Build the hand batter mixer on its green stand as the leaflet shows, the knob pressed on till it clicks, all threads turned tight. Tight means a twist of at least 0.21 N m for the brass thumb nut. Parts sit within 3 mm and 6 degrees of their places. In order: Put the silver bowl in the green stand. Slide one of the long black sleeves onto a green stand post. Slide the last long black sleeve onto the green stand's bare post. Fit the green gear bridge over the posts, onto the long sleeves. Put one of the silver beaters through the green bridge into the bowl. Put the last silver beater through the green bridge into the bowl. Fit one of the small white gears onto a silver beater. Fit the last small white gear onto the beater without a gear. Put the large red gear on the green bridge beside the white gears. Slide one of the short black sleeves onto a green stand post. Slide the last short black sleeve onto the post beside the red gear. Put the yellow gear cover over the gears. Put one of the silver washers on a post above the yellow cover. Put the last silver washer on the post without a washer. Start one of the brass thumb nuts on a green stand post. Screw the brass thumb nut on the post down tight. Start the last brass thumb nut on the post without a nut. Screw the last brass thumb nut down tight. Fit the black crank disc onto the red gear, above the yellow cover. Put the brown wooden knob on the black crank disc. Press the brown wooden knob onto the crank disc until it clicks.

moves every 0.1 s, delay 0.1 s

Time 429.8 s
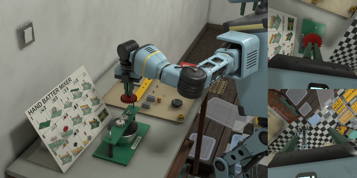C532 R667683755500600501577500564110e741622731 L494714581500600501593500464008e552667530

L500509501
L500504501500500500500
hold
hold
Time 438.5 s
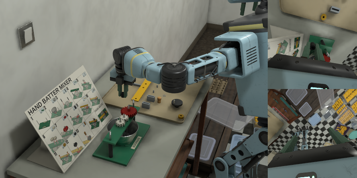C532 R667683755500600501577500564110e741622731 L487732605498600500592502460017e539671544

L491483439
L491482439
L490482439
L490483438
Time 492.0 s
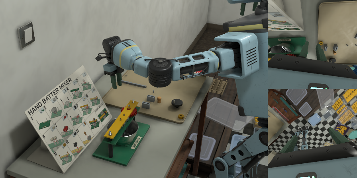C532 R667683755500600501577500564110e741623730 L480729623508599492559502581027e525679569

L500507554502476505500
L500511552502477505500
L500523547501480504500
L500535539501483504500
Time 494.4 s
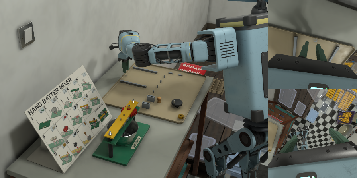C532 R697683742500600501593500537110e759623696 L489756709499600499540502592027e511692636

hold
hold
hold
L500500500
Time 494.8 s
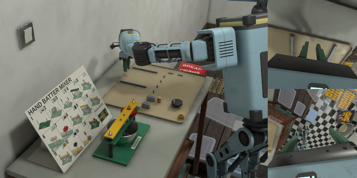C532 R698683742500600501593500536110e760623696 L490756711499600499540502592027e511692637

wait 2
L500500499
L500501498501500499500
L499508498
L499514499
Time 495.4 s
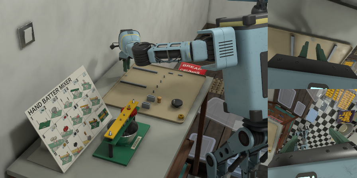C532 R698683742500600501593500536110e760623695 L489756710499600500540500592027e510692636

L500513500
L500507500
hold
hold
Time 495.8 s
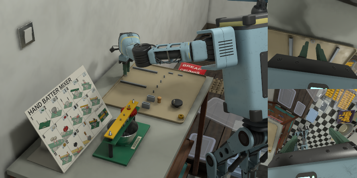C532 R698683742500600501593500536110e760623695 L489761710500600500540500592027e511694637

hold
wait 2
L501507501500499499500
L501514501
L501514501
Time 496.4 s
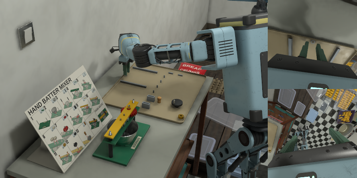C532 R698683742500600501593500536110e760623695 L490762710500600500539500592027e511694637

L500508501
L500503500
L500501500
hold
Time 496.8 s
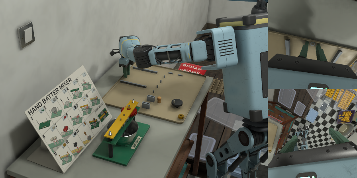C532 R698683742500600501593500536110e760623695 L490766710500600500539500592027e512696638

hold
hold
hold
L500501500
hold
L500501500500500500486
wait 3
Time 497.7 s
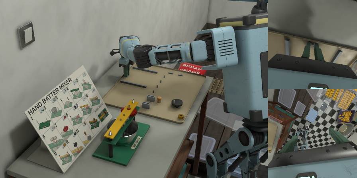C532 R698683742500600501593500536110e760623695 L490766710500600500539500592016e512696638

hold
L500501499500500500496
hold
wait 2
L500488500
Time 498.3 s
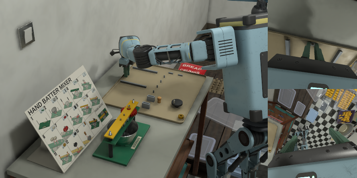C532 R698683742500600501593500536110e760623695 L490766710500600500540500592015e512696638

L501475500500501500500
L509460499500506500500
L519454496500512500500
L527453495500517500500
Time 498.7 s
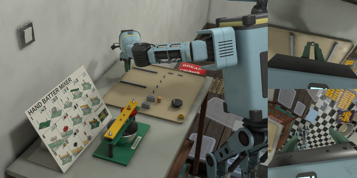C532 R698683742500600501593500536110e760623695 L491756710500600500543500590015e510692636

L534457493499521499500
L537460493499524499500
L536461493499524499500
L533465494500521499500
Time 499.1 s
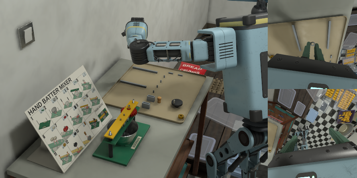C532 R698683742500600501593500536110e760623695 L506735707500600500571500571015e507686630

L529470495500518500500
L521478496500513500500
L513485498499509499500
L506493499
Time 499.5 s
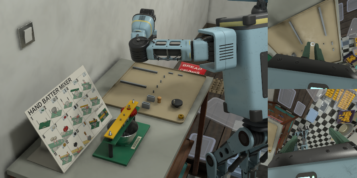C532 R698683742500600501593500536110e760623696 L517724705499600500584501554015e506682629

L502498500500501500500
hold
hold
B500500503
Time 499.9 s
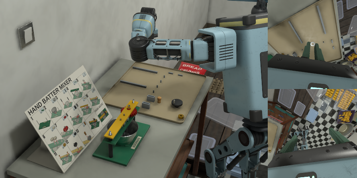C532 R698683742500600501593500536110e760623696 L518722704500600499587500550015e506682630

B498501512
B496502524
B494502537
L500500499 B493503548
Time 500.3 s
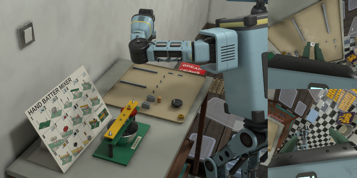C532 R692683743500600501591500541110e757623698 L514722697500600499584501554015e506682624

B491503558
B490504566
B489504572
B489504575
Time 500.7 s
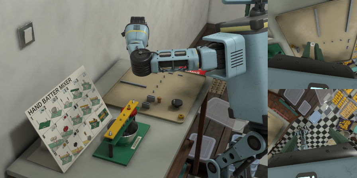C532 R669683744500600501582500557110e742623711 L503722667500600499573501569015e508682596

B488504577
B488504576
B489504572
B490504566
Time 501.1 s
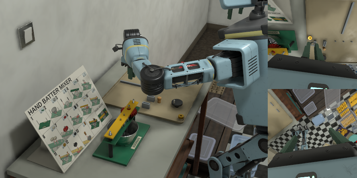C532 R644683741500600501569499572110e720623724 L497722631500600499557500582015e518682558

B491503559
B492503550
B494502538
B496501526
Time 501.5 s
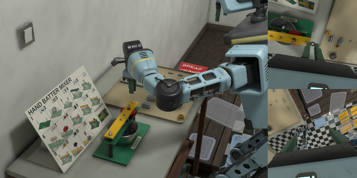C532 R622683733500600501554499584110e700623731 L499722596500600500540500592015e532682531

B498501513
hold
hold
hold
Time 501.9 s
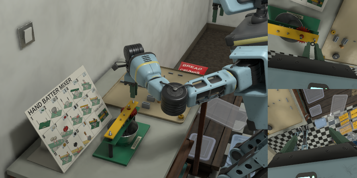C532 R618683731500600501551499586110e695623732 L500722590500600499537500593015e536682524

hold
L500498500
L500490500
L500483501
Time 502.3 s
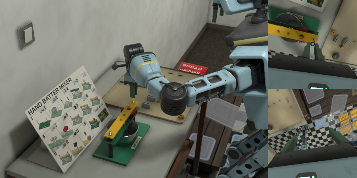C532 R618683731500600501551500586110e695623732 L499721590500600499537501593015e536682524

L502488504500501500500
L504499507
L503508506501501500500
L501512502
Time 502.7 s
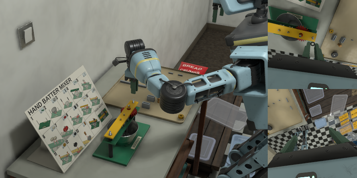C532 R618683731500600501551500586110e695623732 L500718592500600500538500592015e535681526

L499510499
L499506500
L500503500
hold
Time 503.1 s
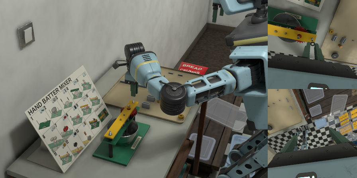C532 R618683731500600501551500586110e695623732 L500722593500600500538500592015e536682525

hold
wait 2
L500506499
L500512499
L500514499
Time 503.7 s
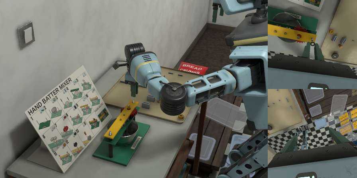C532 R618683731500600501551500586110e695623732 L500722592500600500538500592015e536682525

L500511499
L500506500
hold
hold
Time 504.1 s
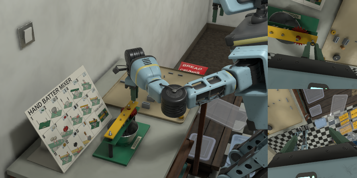C532 R618683731500600501551500586110e695623732 L500727592500600500538500592015e536684524

L500500500
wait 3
L500501500
L500502500
L500503500
L500504500
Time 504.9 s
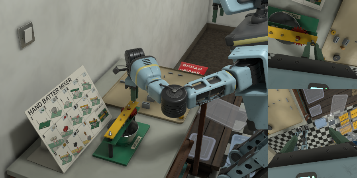C532 R618683731500600501551500586110e695623732 L500728592500600500538500592015e536684524

L500504500
hold
L500501500
hold
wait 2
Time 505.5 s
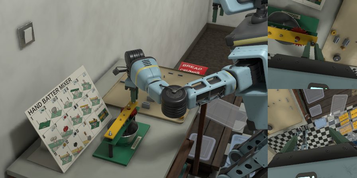C532 R618683731500600501551500586110e695623732 L500729592500600500538500592015e537685524

hold
L500501500
L500503499
L500505499
L500506500
L500506500
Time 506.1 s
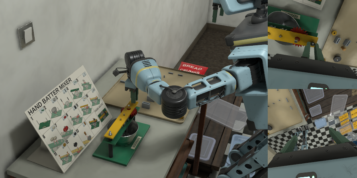C532 R618683731500600501551500586110e695623732 L500731592500600500538500592016e537685524

L500505500
L500505500
L500504500
hold
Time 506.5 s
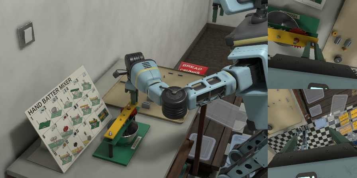C532 R618683731500600501551500586110e695623732 L500733592500600500538500592015e537686524

L500502500
hold
hold
L500500500
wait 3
L500500500500500500511
hold
hold
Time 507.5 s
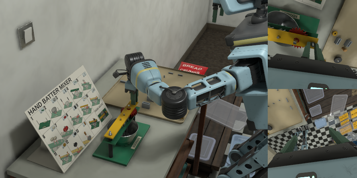C532 R618683731500600501551500586110e695623732 L500733592500600500538500592019e537686524

hold
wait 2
L500490500
L503481501500500500515
L519488505500501500500
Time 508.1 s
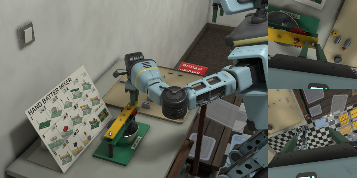C532 R618683731500600501551500586110e695623732 L500731592500600500538500592026e537685524

L536503509
L547517512499502500500
L550525513499502500500
L552529514500502500500
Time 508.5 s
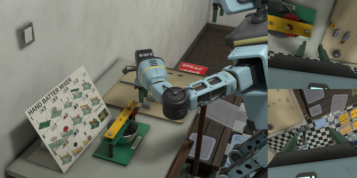C532 R618683731500600501551500586110e695623732 L511730595500600500539500592041e538686523

L552529514500502500500
L552529513500503500500
L552529513
L550527513500502499500
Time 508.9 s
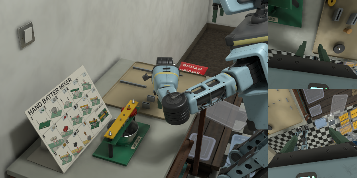C532 R618683731500600501551500586110e695623732 L536744601499600500543501590041e539693524

L546526512500502499500e499519518
L536524509500502500500
L523520506
L512515503
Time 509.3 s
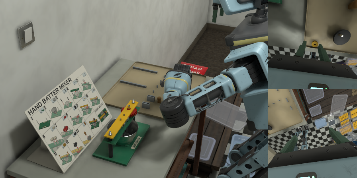C532 R618683731500600501551500586110e695623732 L554754605500600500545500589041e539701530

L504510501
hold
L500502500
hold
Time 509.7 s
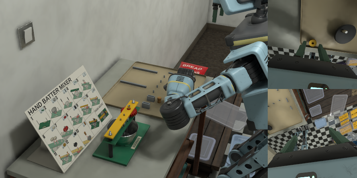C532 R618683731500600501551500586110e695623732 L559760606500600500546500589041e539704532

L500500500
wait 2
L499506501499500500500
L499511502
L499511501499500500500
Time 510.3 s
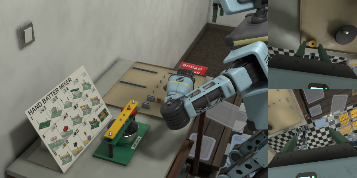C532 R618683731500600501551500586110e695623732 L559761607500600499546501589041e539705532

L500508500
L500505500
hold
hold
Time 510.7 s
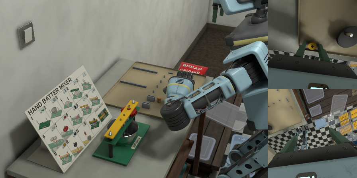C532 R618683731500600501551500586110e695623732 L558764607500600498546502589041e540707533

L500500500500500500477
hold
hold
hold
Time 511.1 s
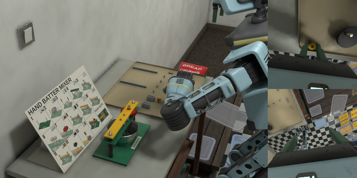C532 R618683731500600501551500586110e695623732 L558764607500600498546502589028e540707533

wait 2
L500488500
L499475499500499500500
L491465492500494500500
L481462483500487500500
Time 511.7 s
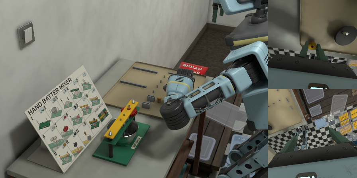C532 R618683731500600501551500586110e695623732 L558761607500600499546501589027e539705533

L471468475500481501500
L466477470500477501500e509473465
L464481468500475500500e512474465
L463481468500475500500e513476468
